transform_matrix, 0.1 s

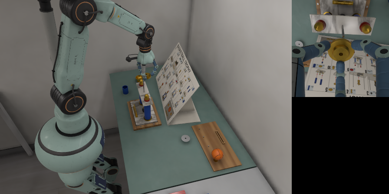R 365 182 303, 0 0 -100, 46 89 0, 44, tips 0 -29 146, 27 16 146, -26 15 146. Base. Camera 173 -779 1010, 14 73 -66, 97 -22 -4
matrix: -0.887 0.462 -0.001 0.365 0.462 0.887 -0.004 0.182 -0.001 -0.004 -1.000 0.303; gripper: 0.044; thumb: 0.000 -0.029 0.146; index: 0.027 0.016 0.146; middle: -0.026 0.015 0.146
base: 0.000 0.000 0.000

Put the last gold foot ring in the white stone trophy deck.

matrix: -0.887 0.462 -0.001 0.361 0.462 0.887 -0.004 0.183 -0.001 -0.004 -1.000 0.300; gripper: 0.030; thumb: 0.000 -0.024 0.145; index: 0.021 0.012 0.144; middle: -0.021 0.011 0.145
